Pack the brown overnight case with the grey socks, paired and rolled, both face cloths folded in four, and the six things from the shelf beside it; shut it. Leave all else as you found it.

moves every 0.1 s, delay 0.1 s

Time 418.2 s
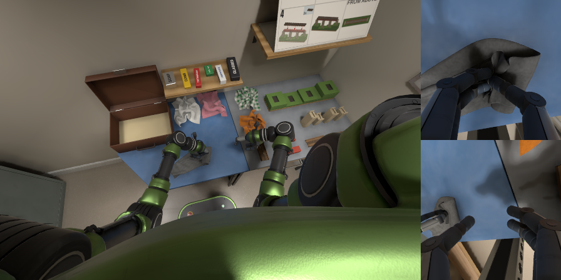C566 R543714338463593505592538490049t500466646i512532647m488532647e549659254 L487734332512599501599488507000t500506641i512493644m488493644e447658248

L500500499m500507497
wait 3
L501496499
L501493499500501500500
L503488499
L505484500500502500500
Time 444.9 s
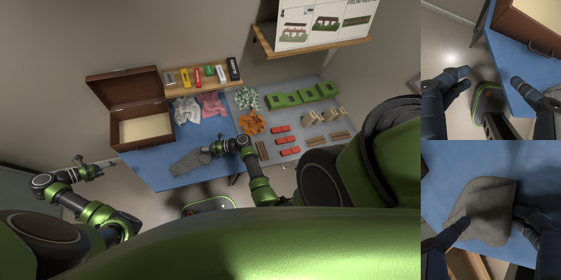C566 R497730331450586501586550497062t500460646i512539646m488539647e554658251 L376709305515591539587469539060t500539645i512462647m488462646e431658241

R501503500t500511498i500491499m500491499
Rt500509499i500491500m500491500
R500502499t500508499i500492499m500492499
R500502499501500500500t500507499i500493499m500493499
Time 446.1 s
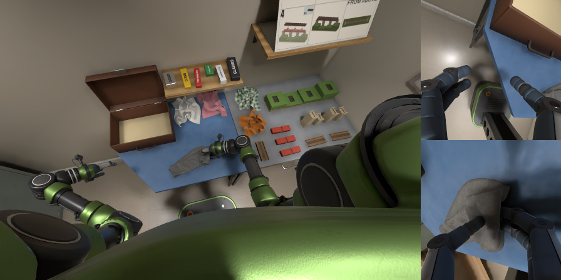C566 R497733332451587502587550496017t500483643i512518645m488518645e554658252 L376709305515591539587469539060t500539645i512462647m488462646e431658241

hold
Rt500502500i500497500m500497500
Rm500498500
Rt500504499i500496499m500496499
Rt500506499i500495499m500495499
hold
hold
Rt500505498i500495499m500495499
Rt500506498
hold
hold
Ri500495498m500495498
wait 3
R499498499500499497500i500495499
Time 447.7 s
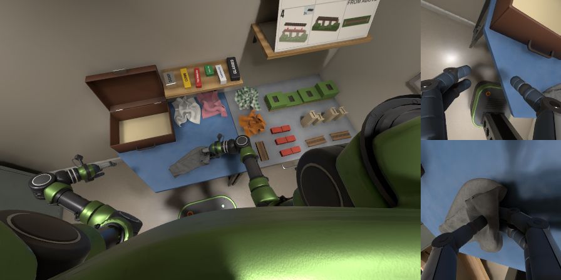C566 R497733332451587502587549496009t500487644i512513645m488513645e554658252 L376709305515591539587469539060t500539645i512462647m488462646e431658241

R498495499500498494500
R496491499500496489500
R495489498500496485500
R493488498501495482500t500506498
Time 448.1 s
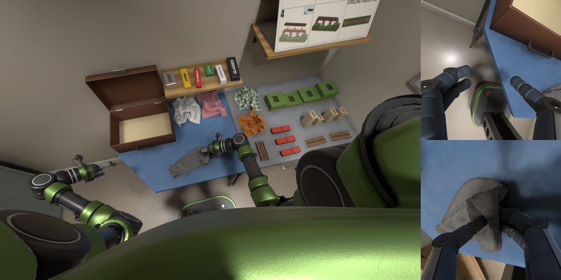C566 R496731331458591501591542499009t500487644i512513646m488513645e554658251 L376709305515591539587469539060t500539645i512462647m488462646e431658241

R492487497501495480500
R492488497501494480500
R491489497501494479500
R491491497501494479500m500494499
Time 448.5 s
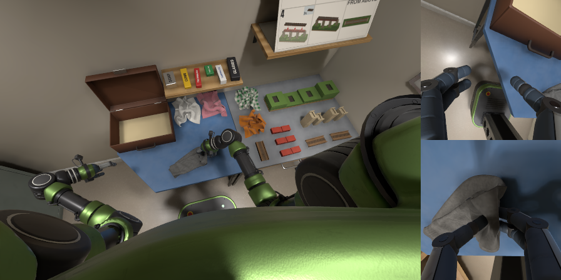C566 R494727331480598500598520505009t500488644i512513646m488513645e555659253 L376709305515591539587469539060t500539645i512462647m488462646e431658241

R490491497502494479500i500494498
R489492496502494480500
R488493496503494480500t500506498m500494498
R488494496503494480500
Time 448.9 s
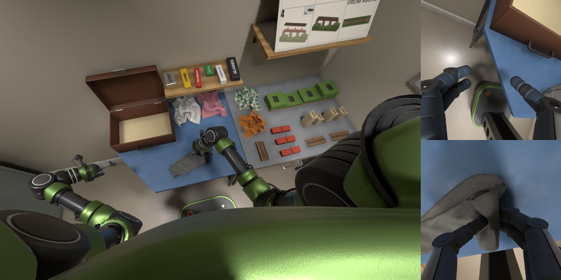C566 R491725330505600502599495512009t500488644i512513646m488513646e554659259 L376709305515591539587469539060t500539645i512462647m488462646e431658241

R488495495503494479500
R488496495503494479500
R487497495504494480500
R487499495504494480500
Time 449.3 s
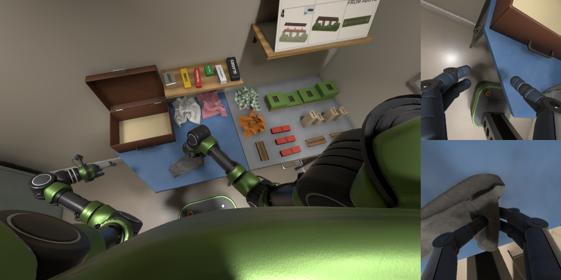C566 R487723328529595507594470519008t500488644i512513646m488513646e548659265 L376709305515591539587469539060t500539645i512462647m488462646e431658241

R487500494505493480500
R487502494506492481500
R486503494506492481500
R486504494506492481500
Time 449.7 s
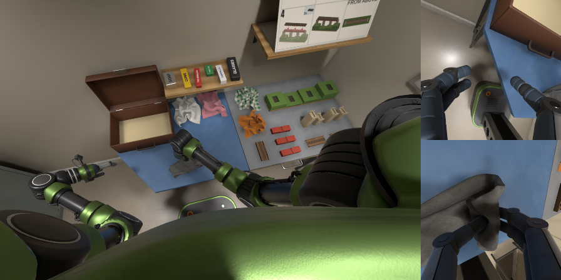C566 R483723327550585516582448523008t500488643i512513646m488513646e540658271 L377709305515591539587469539060t500539645i512462647m488462646e432658241

R486504494506492481500
R486505494506492482500
R486506494506493483500
R486508494506493486500
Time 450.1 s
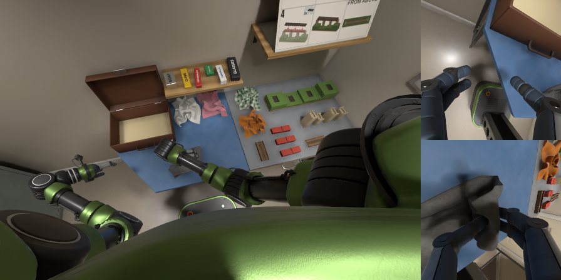C566 R478725325566571527566429526008t500488643i512513646m488513646e529655274 L377709305515591539587469539060t500539645i512462647m488462646e432658241

R487510494505493488500
R489511495505495491500
R491510496504496493500
hold
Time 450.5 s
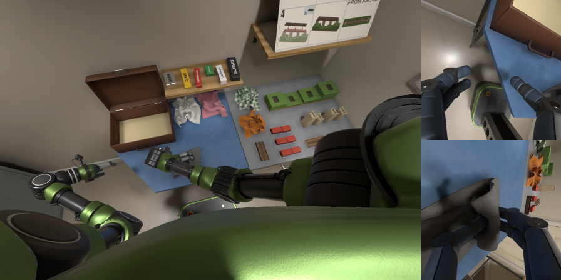C566 R474728324573558536553419525008t500488643i512513646m488513646e518651276 L377709305515591539587469539060t500539645i512462647m488462646e432658241

hold
hold
hold
hold
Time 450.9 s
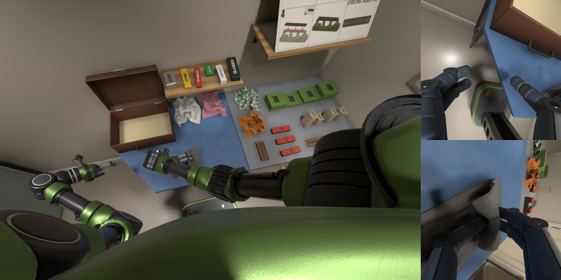C566 R473729324574556538550417525008t500488643i512513646m488513646e515649277 L377709305515591539587469539060t500539645i512462647m488462646e432658241

hold
hold
R500500499499500502500
R500500499498500504500t500502499i500496498m500496498
R500500499496500506500t500497501i500501500m500501500
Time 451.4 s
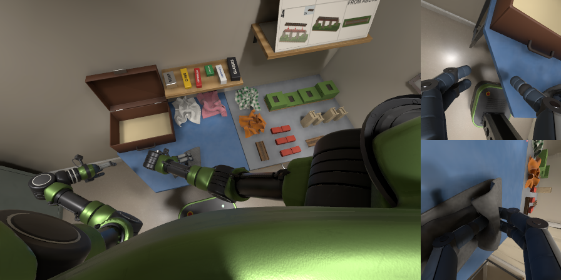C566 R473729323573557537551418525008t500488643i512513646m488513646e515650277 L377709305515591539587469539060t500539645i512462647m488462646e432658241

R500500499495500508500t500492502i500505500m500505500
R499499498494501511500t500490502i500507500m500507500
R499500498494501512500i500506500m500506500
R499500498493501514500t500493500i500506500m500506500
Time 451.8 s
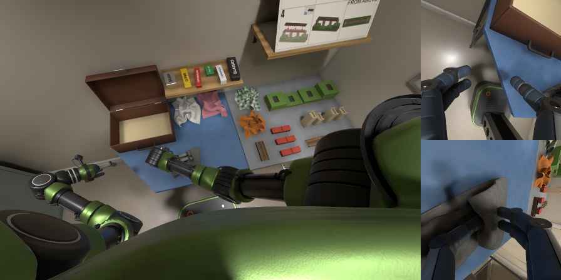C566 R472730323567567533559425530021t500480645i512518646m488518646e519651276 L377709305515591539587469539060t500539645i512462647m488462646e432658241

R499500498492500516500t500496500
R498499498492500517500t500496500i500505500m500505500
R498499498492500517500t500496500i500504500m500504500
R498498498492500517500t500495500i500505500m500505500
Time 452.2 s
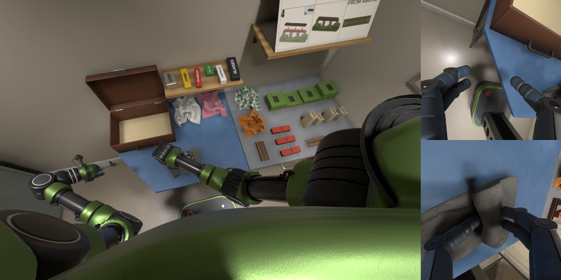C566 R471730322553580526572441536032t500475645i512524646m488524647e527654274 L377709305515591539587469539060t500539645i512462647m488462646e432658241

R498498499491500518500i500504500m500504500
R498498498491500519500t500495500i500505500m500505500
R499498498491500519500i500504500m500504500
R499497498491500518500t500495500i500505500m500505500
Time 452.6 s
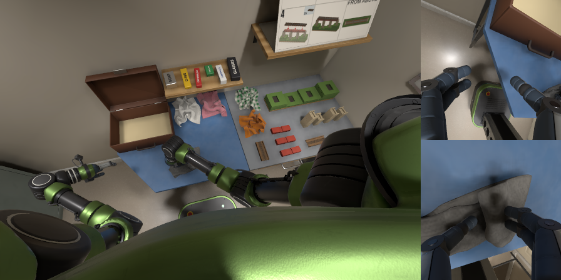C566 R469730322535592517583461541043t500469645i512529646m488529647e534656273 L377709305515591539587469539060t500539645i512462647m488462646e432658241

R500496499492501518500i500504500m500504500
R500492500492502517500t500495500i500505500m500505500
R501488500493503516500m500504500
R501484501493504514500t500495500i500505500m500505500
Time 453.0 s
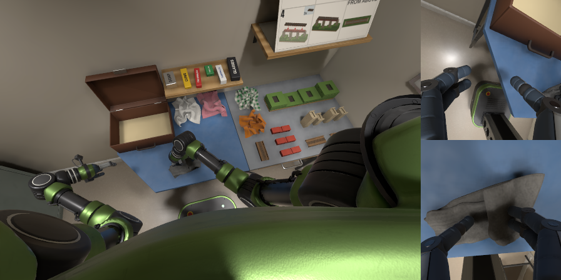C566 R468728321515599507589483543053t500464645i512534646m488534647e541658270 L377709305515591539587469539060t500539645i512462647m488462646e431658241

R501483501494505514500m500504500
R503485502494505514500t500495500i500505500m500505500
R506488502495504514500
R510490503495503514500t500496500i500505500m500504500
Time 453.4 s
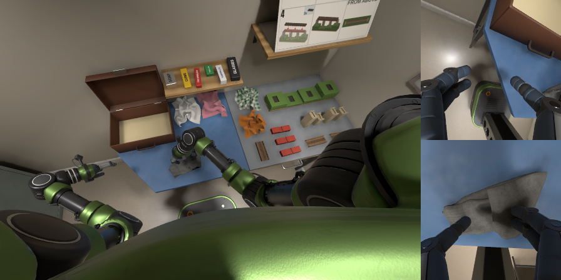C566 R468723322498600499592502538062t500460645i512539646m488539647e545658268 L377709305515591539587469539060t500539645i512462647m488462646e431658241

R514492504495503514500t500496500m500504500
R518493505495504515500t500496500i500504500m500504500
R522494506495504515500t500496500i500504500m500504500
R524495507495503514500m500503500
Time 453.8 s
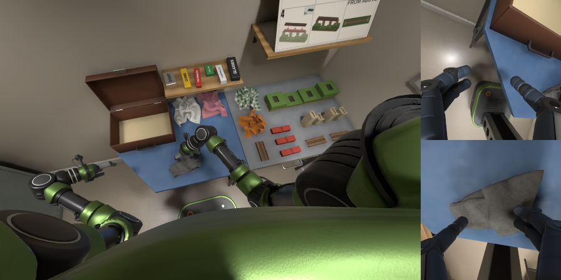C566 R472720323481598494592520534071t500455645i512543646m488543647e550659265 L377709305515591539587469539060t500539645i512462647m488462646e431658241

R525497507495503512500t500497500i500503500m500503500
R522498507496502510500
R518499505497502508500
R512499503m500501500
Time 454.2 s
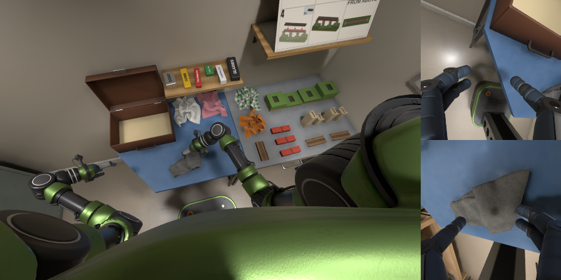C566 R479719326467594489589535530077t500452646i512546646m488546647e552659261 L376709305515591539587469539060t500539645i512462647m488462646e431658241

hold
hold
hold
R502502499500502502500t500501500i500499500m500499500
R504504500499504503500t500503500i500498500m500498500
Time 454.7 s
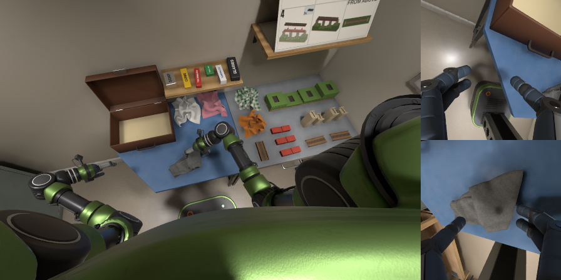C566 R481719326464593488588538528077t500452646i512546646m488547647e552659261 L376709305515591539587469539060t500539645i512462647m488462646e431658241

R507507499499506506500t500504500i500497500m500497500
R507509500498507507500t500503500i500497500m500497500
R506513499498509508500t500502500
R504515499498509508500t500506500i500495500m500495500
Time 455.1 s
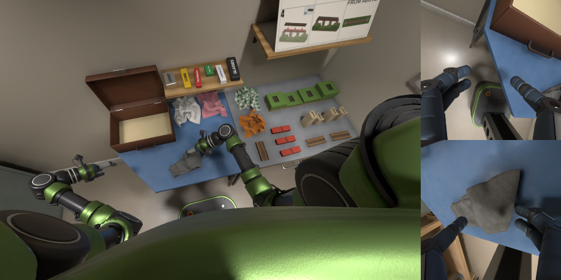C566 R483721327459590489587543523072t500455645i512544646m488544647e553659259 L377709305515591539587469539060t500539645i512462647m488462646e431658241

R501517499499507506500t500502500i500498500m500499500
R498517499t500506500i500495500m500495500
R496515499t500498500i500501500m500501500
R496512499t500498500
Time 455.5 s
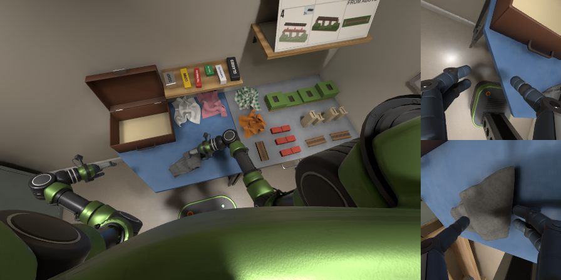C566 R483727327451587491586550515065t500459646i512541646m488541647e554659257 L376709305515591539587469539060t500539645i512462647m488462646e431658241

R497508499m500502500
Rm500501500
hold
hold
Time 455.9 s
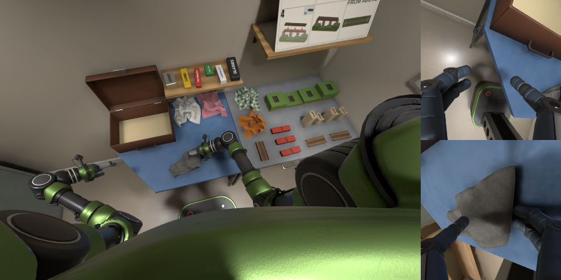C566 R482730326451587491586550515068t500457646i512542646m488542647e553659259 L376709305515591539587469539060t500539645i512462647m488462646e431658241

hold
R501500499t500502500i500498500m500498500
R501501499t500506500i500496500m500496500
R501502499t500501500i500499500m500499500
R501502499t500504500i500496500m500497500
R500502499t500508499i500493500m500493500
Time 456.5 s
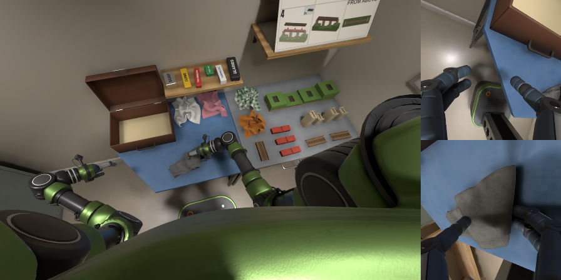C566 R482731326451587491586550515062t500460646i512540646m488539647e553659259 L376709305515591539587469539060t500539645i512462647m488462646e431658241

R500502499t500511498i500491499m500491499
R500502499t500511498i500491499m500491499
Rt500509499i500491499m500491499
R501501500500500501500t500508499i500492499m500492499
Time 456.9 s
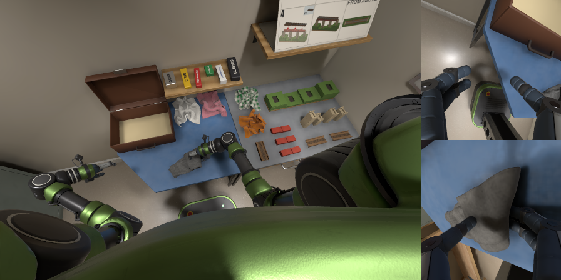C566 R481731326451587491586550515043t500471644i512531646m488531646e553659259 L376709305515591539587469539060t500539645i512462647m488462646e431658241

R501501500t500507499i500493499m500493499
R501502499t500506499i500494499m500494499
Rt500505500i500494500m500494500
hold
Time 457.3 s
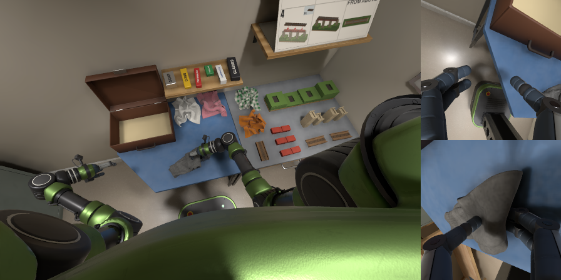C566 R482732326450586491585550515028t500478643i512523645m488523645e553659259 L376709305515591539587469539060t500539645i512462647m488462646e431658241

Rt500501501i500498501m500498501
Rt500503500i500497500m500497500
Rt500502500i500498500m500498500
Rt500505499i500496499m500495499
Rt500505499i500495499m500495499
Rt500505499m500495499
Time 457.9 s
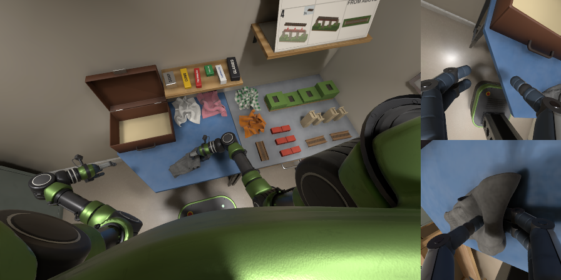C566 R482732326450586491585550515019t500482644i512518645m488518645e553659259 L376709305515591539587469539060t500539645i512462647m488462646e431658241

Rt500505499i500496500m500495499
Rt500505499i500496500
R500500500m500496499
Rt500504499i500496499m500496499
Rt500504499i500496499
Rm500496499
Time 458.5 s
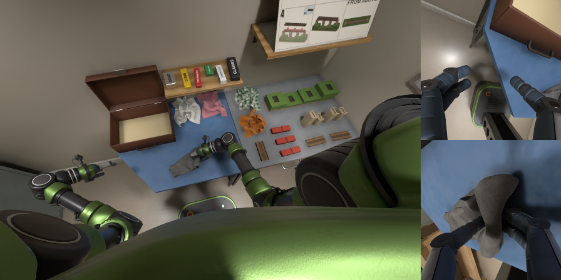C566 R481732326450586491585550515011t500486643i512514645m488514645e553659260 L376709305515591539587469539060t500539645i512462647m488462646e431658241

R501500499t500504499i500496499
hold
Rt500505498m500496499
hold
hold
Rt500505499
hold
Ri500496499m500496499
Rm500495499
Rt500505498
Ri500495499
Rt500506498
Rm500495499
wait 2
Ri500495498
Rm500495498
hold
R500499499500499499500
R500497499501499496500
R499495499502498492500
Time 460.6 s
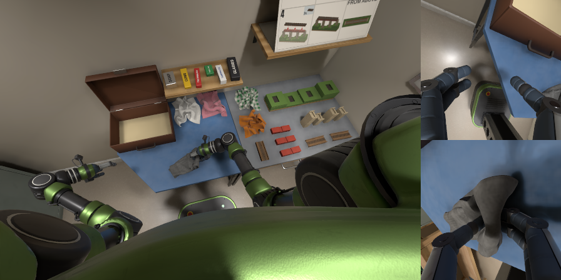C566 R481732326451587491585550515009t500487644i512513645m488513645e553659260 L376709305515591539587469539060t500539645i512462647m488462646e431658241

R498494498503498488500
R497492498503498485500
R496491498504498482500
R496491498504497481500
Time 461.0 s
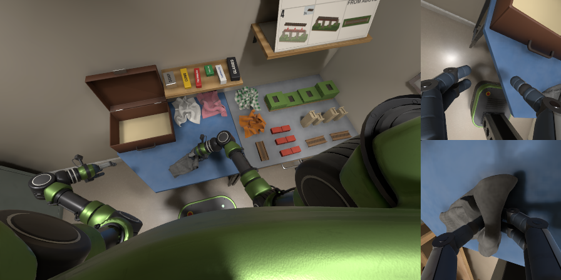C566 R481731326462592493590539518008t500487644i512513645m488513646e553659259 L376709305515591539587469539060t500539645i512462647m488462646e431658241

R495491498504497481500t500506498
R495492498504497481500
R495493498505497481500
R494494498505497480500
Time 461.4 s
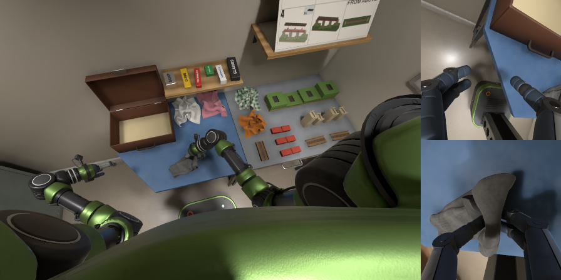C566 R480728325484599496596517522008t500488644i512513645m488513646e552659261 L376709305515591539587469539060t500539645i512462647m488462646e431658241

R494494497505497480500
R493494497505497481500
R494495497506497481500
R494496497506497481500
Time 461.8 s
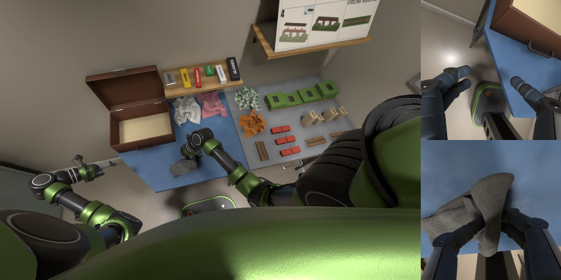C566 R478726325507600502596492526008t500488644i512513645m488513646e549659265 L376709305515591539587469539060t500539645i512462647m488462646e431658241

R494497497506497481500
R493498497505497481500
R493499497506496481500m500494498
R493500496506496481500
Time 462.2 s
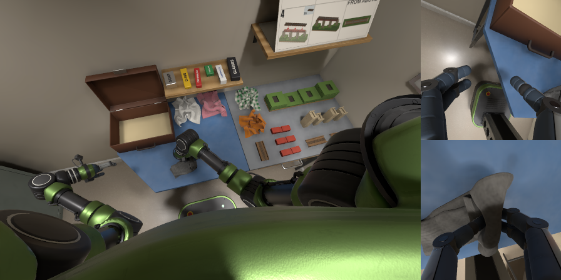C566 R476725324529595510591469528008t500488644i512513645m488513646e542658269 L377709305515591539587469539060t500539645i512462647m488462646e431658241

R493500496507496481500
R494500496507496481500
R494501496507496482500
R493502496507496482500
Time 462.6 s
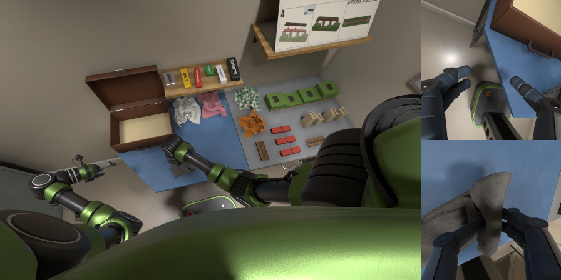C566 R474725323549585519580447529008t500488644i512513646m488513646e533656273 L377709305515591539587469539060t500539645i512462647m488462646e432658241

R492502496507495482500
R492502496507495482500
R492503495507495483500
R492504495506496485500
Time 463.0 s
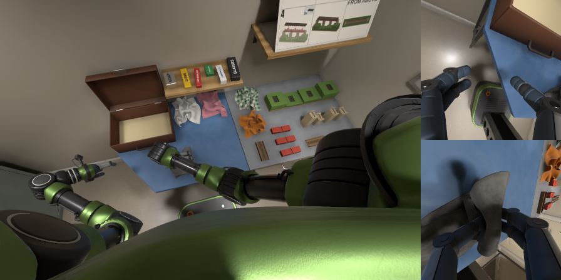C566 R472726323565570528565429528008t500488644i512513646m488513646e522653276 L377709305515591539587469539060t500539645i512462647m488462646e432658241

R493504496506497488500
R495503497504497492500
hold
hold
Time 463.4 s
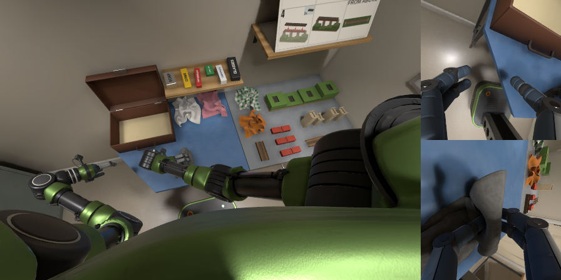C566 R469727322574557536551418525008t500488644i512513646m488513646e512648277 L377709305515591539587469539060t500539645i512462647m488462646e432658241

hold
hold
hold
hold
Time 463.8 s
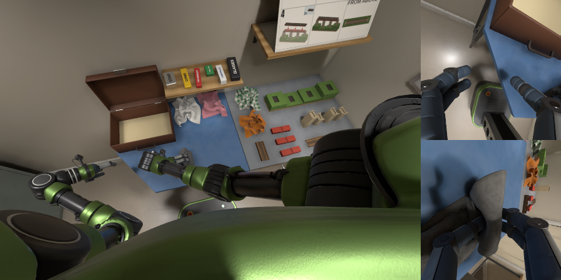C566 R469727321574556537550417525008t500488644i512513646m488513646e511648277 L377709305515591539587469539060t500539645i512462647m488462646e432658241

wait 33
R501500499500500501500
R500500499499500503500t500503499i500496499m500496499
R500500499497500506500t500498501i500501500m500501500
R500500499496500508500t500493502i500505501m500505501
R500500498495500510500t500490502i500508501m500508501
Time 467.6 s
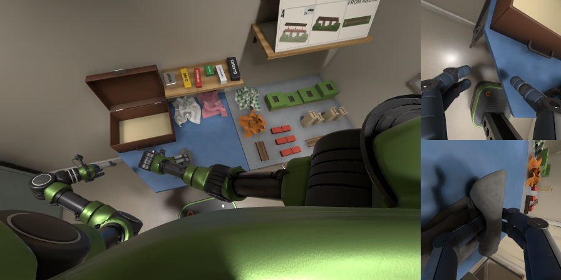C566 R469728321573559536553419526009t500488644i512513646m488514646e512648277 L377709305515591539587469539060t500539645i512462647m488462646e432658241

R499500498495500511500m500505500
R498500498494500512500t500491500i500507500m500507500
R498500498494500514500t500496500i500503500m500503500
R498500498493500515500t500495500i500506500m500506500
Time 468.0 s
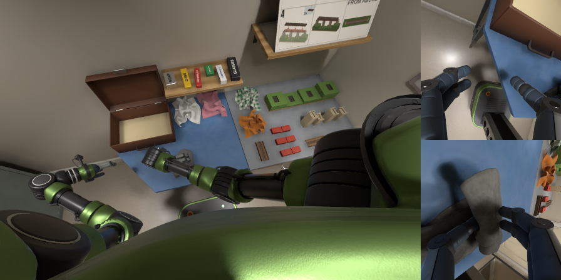C566 R468728321565569532562428531026t500478646i512521647m488521647e519651276 L377709305515591539587469539060t500539645i512462647m488462646e432658241

R498499498493500515500i500504500m500504500
R498499498493500515500t500495500i500506500m500506500
R498499498493500516500t500497500i500503500m500503500
R499499498492500517500t500494500i500506500m500505500
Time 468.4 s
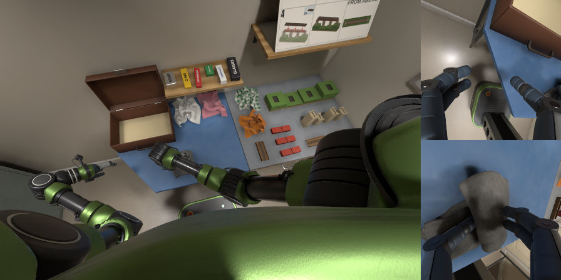C566 R466728320551582525574443536037t500473646i512526647m488526647e526654274 L377709305515591539587469539060t500539645i512462647m488462646e432658241

R499498498492500517500t500497500i500503500m500503500
R499499498491500517500t500494500i500506500m500506500
R498498498492500517500t500497500i500503500m500503500
R498496499492501517500t500494500i500506500m500506500
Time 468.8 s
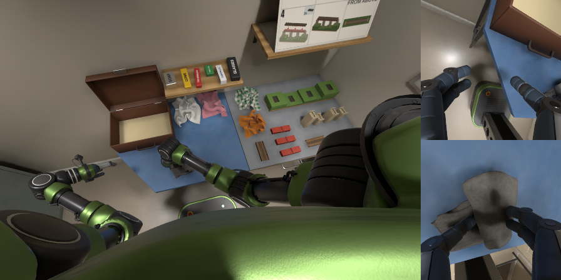C566 R465728319534593517583462541046t500468646i512531647m488531647e534656273 L377709305515591539587469539060t500539645i512462647m488462646e432658241

R499494499492501517500t500497500i500503500m500503500
R500487500492502518500t500494500i500506500m500507500
R501482500492503518500t500497500i500503500m500504500
R502480501492503518500t500494500i500506500m500506500
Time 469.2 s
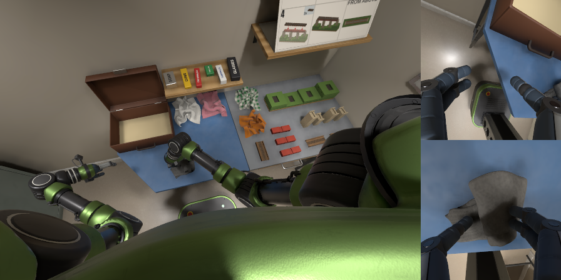C566 R464727319514599507589484543056t500463646i512536647m488536647e540658271 L377709305515591539587469539060t500539645i512462647m488462646e432658241

R504482501492503517500t500497500i500504500m500503500
R508485503492503518500t500494500i500506500m500506500
R513487504492502518500t500496500m500504500
R518490506493502518500t500494500i500506500m500506500
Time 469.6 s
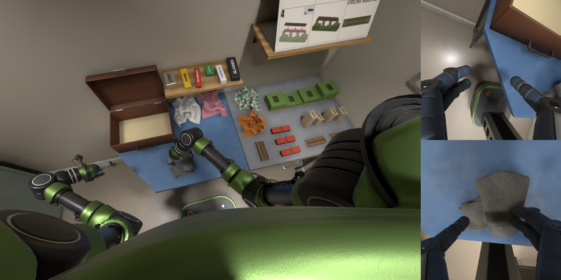C566 R464720319493600497592507540067t500458646i512541647m488541647e545658268 L377709305515591539587469539060t500539645i512462647m488462646e431658241

R520492507494502516500
R520495507495502514500t500496500i500504500m500504500
R516496506496501511500
R511498503
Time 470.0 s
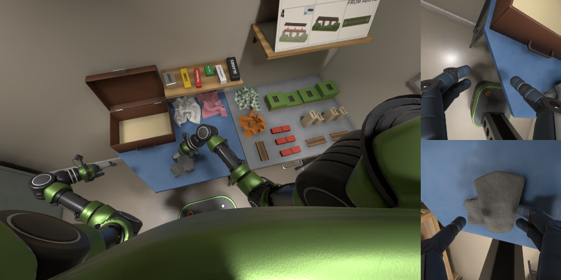C566 R469717322474596490589528536078t500452646i512547647m488547647e550659264 L377709305515591539587469539060t500539645i512462647m488462646e431658241

hold
hold
hold
R504501499499501503500
